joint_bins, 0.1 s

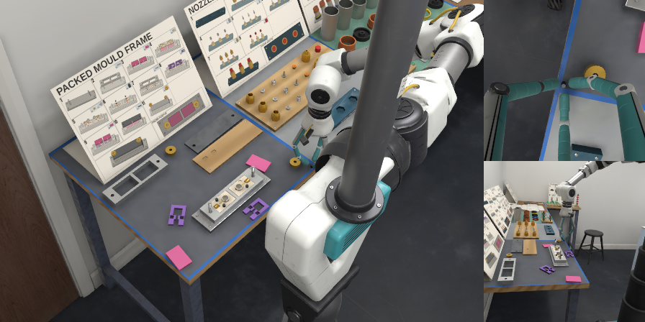R joints 76 84 -113 106 -104 55 -136, 329 -424 824, 0 0 -100, 96 -29 0, 15, tips 0 -14 200, 12 7 200, -12 7 199. Torso joints 468. Base. Camera -283 517 2182, 43 -46 -78, -72 -69 1

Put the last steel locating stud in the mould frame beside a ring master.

127 127 128 127 128 127 128 22 128 128 128 128 128 128 128 128 128 128 128 128 128
